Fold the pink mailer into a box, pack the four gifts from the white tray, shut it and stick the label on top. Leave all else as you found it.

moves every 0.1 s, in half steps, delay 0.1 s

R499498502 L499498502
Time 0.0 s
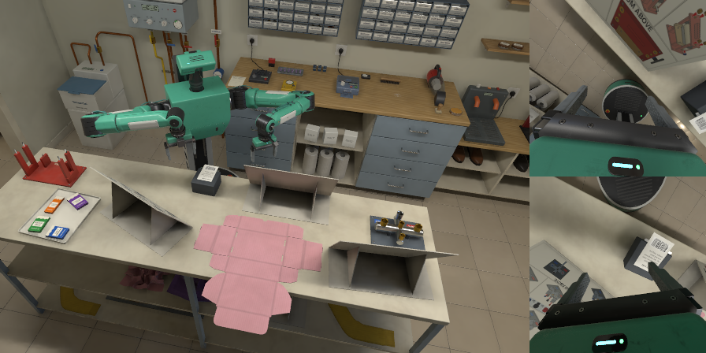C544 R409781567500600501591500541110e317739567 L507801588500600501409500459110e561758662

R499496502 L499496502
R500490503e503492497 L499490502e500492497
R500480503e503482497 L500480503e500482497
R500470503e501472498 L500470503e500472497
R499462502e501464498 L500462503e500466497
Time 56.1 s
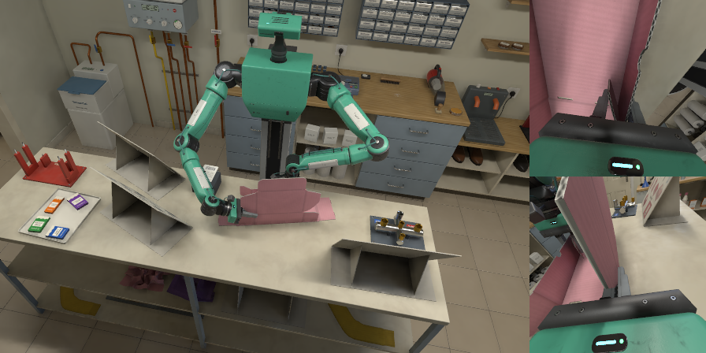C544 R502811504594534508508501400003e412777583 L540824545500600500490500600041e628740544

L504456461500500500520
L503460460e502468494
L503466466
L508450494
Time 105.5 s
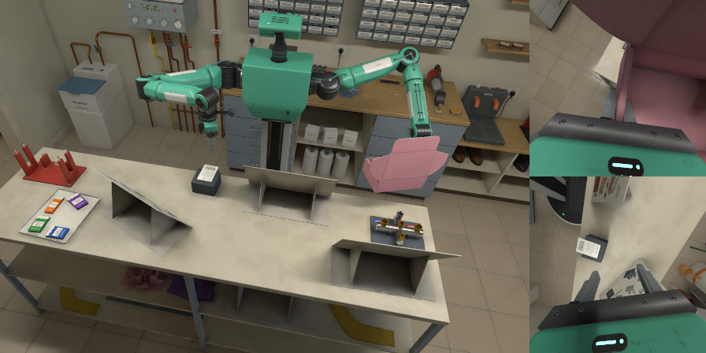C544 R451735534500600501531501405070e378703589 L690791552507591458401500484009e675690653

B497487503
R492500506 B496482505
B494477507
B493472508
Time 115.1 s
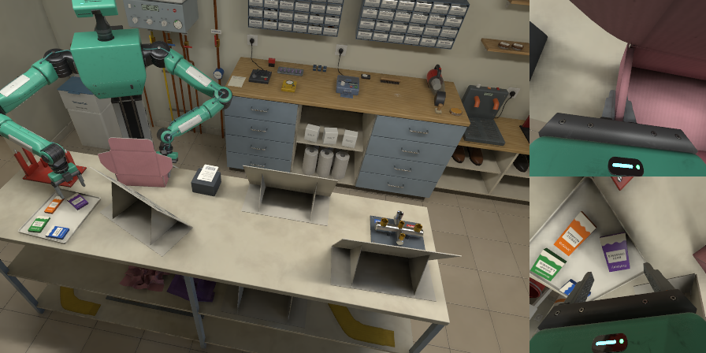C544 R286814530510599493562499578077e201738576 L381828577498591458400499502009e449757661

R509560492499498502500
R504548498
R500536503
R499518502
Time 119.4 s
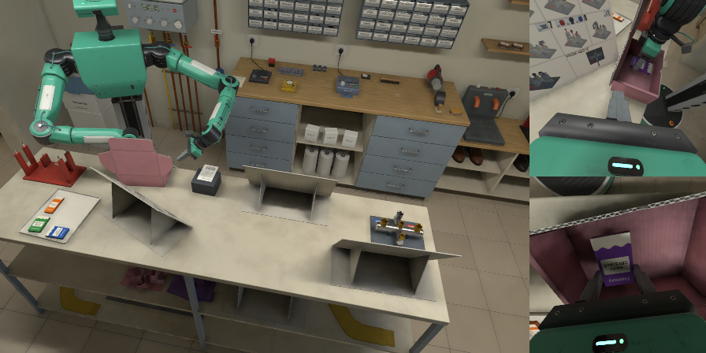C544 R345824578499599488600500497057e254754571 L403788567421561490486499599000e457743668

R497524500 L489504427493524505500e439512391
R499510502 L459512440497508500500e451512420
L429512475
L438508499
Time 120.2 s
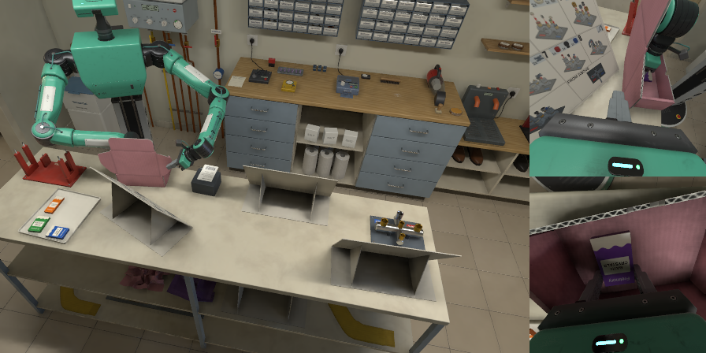C544 R345828577499599488600501497057e254757572 L392790554418557500503504600000e446747647

R497506500 L501500541
L502498544
L494498537500500500526
R497508500 L477498530
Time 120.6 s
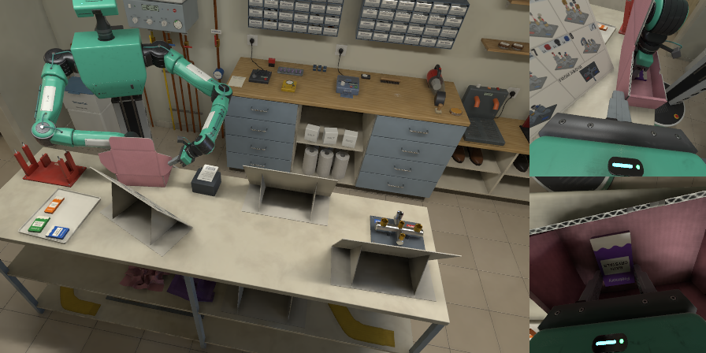C544 R345828577499599488600501497057e254757572 L393790562418557500503504600000e449748653

L462496525500502500540
L446492519500502500525e500498500
L436488516502500501512e498496493
L437486509
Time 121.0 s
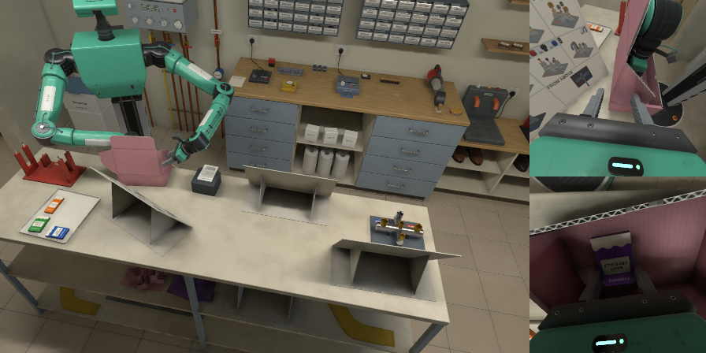C544 R345828578499599488600500498057e254757572 L383789567418557500503504600059e451748656

L443486501500500500489
L450488496
L456490493500500500479
L467492489
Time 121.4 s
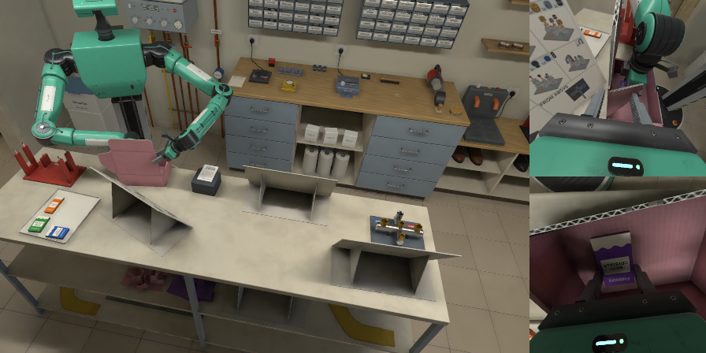C544 R345828577499599488600500497057e254757572 L373787566418558501503504600029e449748653

L474492488500500500490
L485494492500500500472
hold
hold
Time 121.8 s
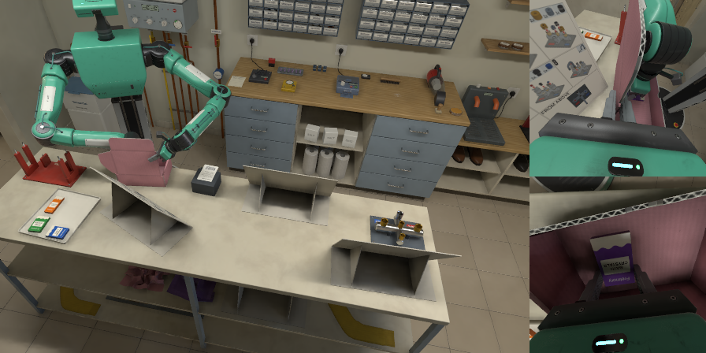C544 R345828577499599488600500497057e254757572 L370786564418558501504504600008e447748651

R496506502498500499510
R496502502
R496498502 L496500502
L496504502
R496490502 L496510502
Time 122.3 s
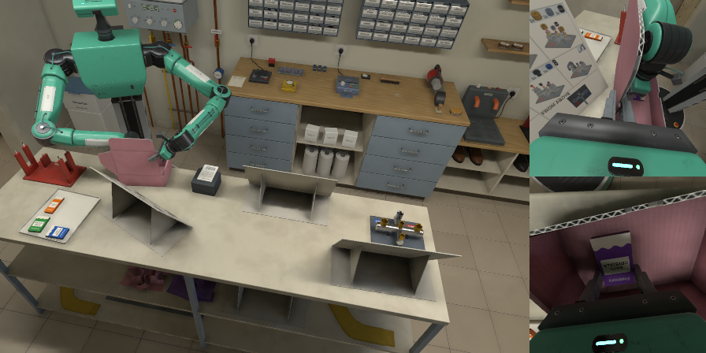C544 R345828577499599488600500497057e254757572 L370786564418557501504504600007e448748651

R496460502
R499428502
R500414503
R492414503
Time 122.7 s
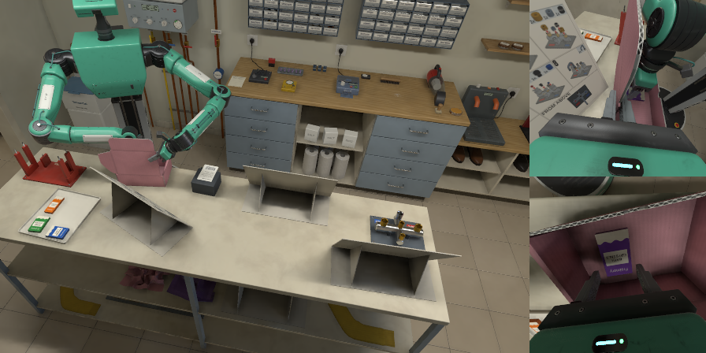C544 R345816578500599487600500497067e253751570 L370786564418557501504504600007e447749651

R454426510
R412440516e419478493
R384464518
R375486516
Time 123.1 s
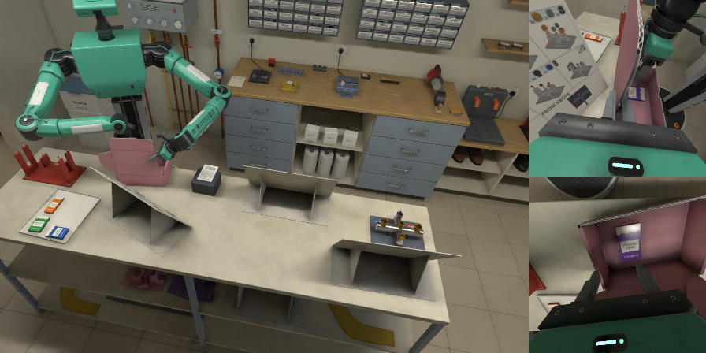C544 R329803580500599487600500497067e238745568 L370786564418557501504504600007e447749650

R370496512 L497510503
R370498509
R372498497
R378496478502500501524
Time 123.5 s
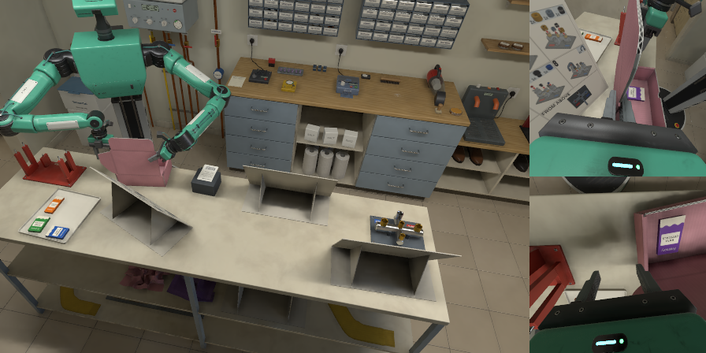C544 R302802581500599487600499497067e210741573 L370786564418557501504504600007e447749651

R404496440
R434498405502502501500
R450502387
R453506384499502502500
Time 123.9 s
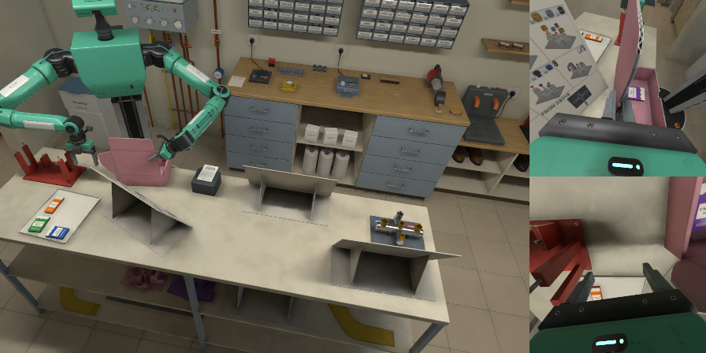C544 R287802562500599489600500497091e194736580 L370786564418557501504504600007e447749651

R448508386499502502500
R441510388
R440512389500502500500
R440514389
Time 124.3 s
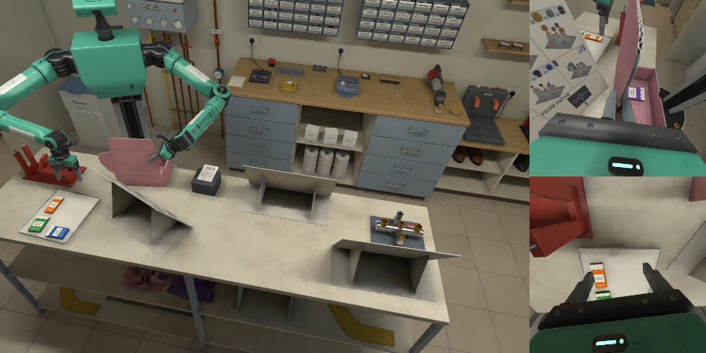C544 R277804540500599489600500496091e192735581 L370786564418557501504504600007e447749651

R440514392499502502500
R440514392
R442514391498502499500
R440514392498502499500
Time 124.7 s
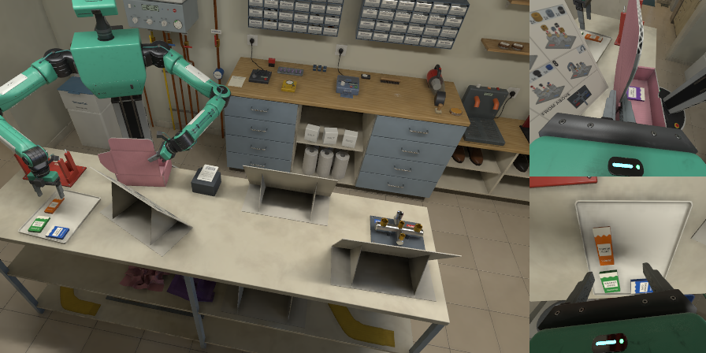C544 R263807513500599489600500494091e194735580 L370786564418557501504504600007e447749651

R445514402499502502500
R456512416499502502500
R476506452
R492500485
